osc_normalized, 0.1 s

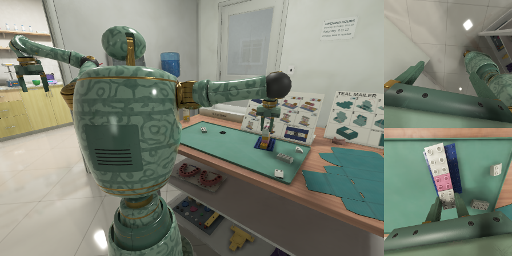R 278 -620 111, 0 0 -100, -42 -91 0, 30. L 251 580 335, 0 0 -100, 0 -100 0, 110. Base. Camera -642 -295 453, 94 7 -34, 7 -100 -2

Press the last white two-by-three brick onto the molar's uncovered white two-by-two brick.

[0.001, 0.000, -0.036, 0.000, 0.000, 0.000, 0.63, 0.000, 0.000, 0.000, 0.000, 0.000, 0.000, -1.00, 0.000, 0.000, 0.000]
